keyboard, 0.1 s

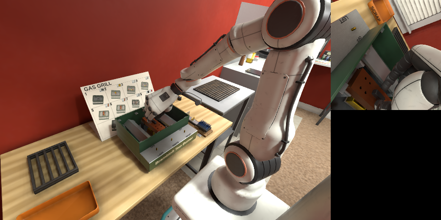R -28 489 619, -28 91 32, -75 0 -66, 11, tips 21 43 176, 22 90 178, 9 61 105, -14 57 94, -31 55 85. Base. Camera 1401, 4 57 82, 100 -7 0

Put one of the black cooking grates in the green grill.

> a7 r16 s3 z22 thumb 0 -6 0 index 0 6 0
